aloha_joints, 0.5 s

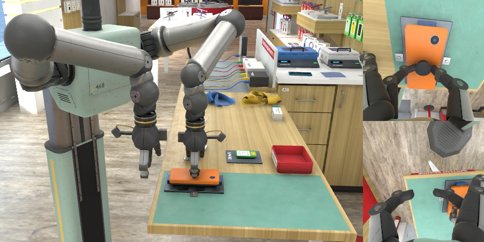R joints 120 33 -115 127 -69 15 57, 414 -138 123, -1 0 -100, -58 82 0, 36, tips 0 -28 129, 23 100 131, 0 26 130, -23 100 131. L joints 110 17 -118 114 -62 9 -50, 442 53 54, 0 -1 -100, 57 -82 1, 27, tips 0 23 144, 23 -97 134, 0 -21 146, -23 -97 134. Torso joints 771. Base. Camera 1077 -820 651, -58 73 -37, 79 62 0
[1.921, 0.291, -2.058, 1.991, -1.085, 0.150, -0.875, 0.21, 0.000, 0.023, 0.144, 0.023, -0.097, 0.134, 0.000, -0.021, 0.146, -0.023, -0.097, 0.134, 2.088, 0.568, -2.014, 2.225, -1.196, 0.256, 0.994, 0.28, 0.000, -0.028, 0.129, 0.023, 0.100, 0.131, 0.000, 0.026, 0.130, -0.023, 0.100, 0.131, 0.771, 0.000, 0.000, 0.000]

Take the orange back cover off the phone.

[1.938, 0.297, -2.045, 2.002, -1.099, 0.170, -0.869, 0.09, 0.000, -0.019, 0.118, 0.023, -0.089, 0.140, 0.000, 0.035, 0.101, -0.023, -0.089, 0.140, 2.088, 0.568, -2.013, 2.228, -1.196, 0.255, 0.998, 0.29, 0.000, -0.028, 0.129, 0.023, 0.104, 0.128, 0.000, 0.026, 0.131, -0.023, 0.104, 0.128, 0.771, 0.000, 0.000, 0.000]
